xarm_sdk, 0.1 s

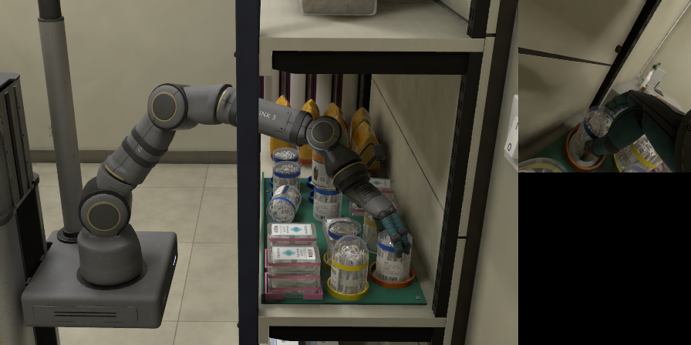R 608 -244 65, 38 -10 -92, 26 -94 21, 53, tips 13 6 105, 17 73 105, 3 72 106. Base. Camera 399 -1247 631, -2 92 -40, 100 2 0
arm.set_servo_cartesian([607.7, -244.4, 65.1, 167.1, -19.4, 20.0])
arm.set_gripper_position(562)
arm.move_thumb(12.8, 6.4, 104.6)
arm.move_index(17.5, 72.9, 105.4)
arm.move_middle(3.3, 71.8, 105.5)
base.move(0.0, 0.0, 0.0)

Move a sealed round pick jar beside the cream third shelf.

arm.set_servo_cartesian([608.6, -240.0, 91.8, 167.1, -19.4, 21.0])
arm.set_gripper_position(387)
arm.move_thumb(13.8, 20.4, 103.6)
arm.move_index(17.5, 65.4, 105.4)
arm.move_middle(3.3, 68.7, 104.6)
